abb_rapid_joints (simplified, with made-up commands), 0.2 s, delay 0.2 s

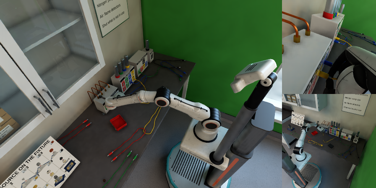R joints -17 59 57 -74 83 111, 842 54 879, 34 -10 -94, -1 -99 10, 0, tips 23 57 152, 27 75 155, 9 62 92, -14 58 81, -30 58 74. Torso joints 508. Base. Camera 72 743 2049, 40 -55 -73, -85 -52 -7
MoveAbsJ [-17.4,59.1,56.7,-74.5,83.1,110.7], v10, fine, tool0;
g_MoveTo 0.0;
Set_thumb [23.3,56.9,151.9];
Set_index [26.6,75.3,155.4];
Set_middle [9.4,62.1,91.5];
Set_ring [-14.1,58.4,81.2];
Set_little [-30.4,58.0,73.7];
Set_torso [507.5];
Set_base [0.0,0.0,0.0];

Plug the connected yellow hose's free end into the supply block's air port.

MoveAbsJ [-17.4,60.3,53.4,-74.7,83.9,107.9], v80, fine, tool0;
g_MoveTo 0.6;
Set_thumb [30.2,88.9,132.9];
Set_index [34.0,42.3,132.0];
Set_middle [9.4,64.1,89.5];
Set_ring [-14.4,61.6,79.3];
Set_little [-30.7,59.4,72.0];
Set_base [1.0,0.2,0.0];
